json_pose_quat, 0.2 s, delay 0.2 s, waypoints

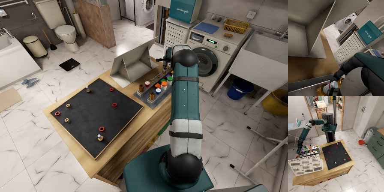R 741 -265 102, 0 0 -100, 92 -38 0, 3, tips 12 34 123, 18 58 125, 6 45 69. Base. Head -18 52. Camera 12 149 778, 59 -19 -79, -31 -95 0
{"arm": {"position": [0.741, -0.265, 0.102], "rotation": [0.001, 0.831, 0.556, 0.000], "gripper": 0.003, "thumb": [0.012, 0.034, 0.123], "index": [0.018, 0.058, 0.125], "middle": [0.006, 0.045, 0.069]}, "base": [0.000, 0.000, 0.000], "head": [-0.317, 0.904]}

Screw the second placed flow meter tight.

{"arm": {"position": [0.739, -0.265, 0.103], "rotation": [0.000, 0.831, 0.557, 0.002], "gripper": 0.011, "thumb": [0.016, 0.028, 0.124], "index": [0.015, 0.062, 0.125], "middle": [0.006, 0.045, 0.068]}, "base": [0.000, 0.000, -0.001], "head": [-0.309, 0.905]}
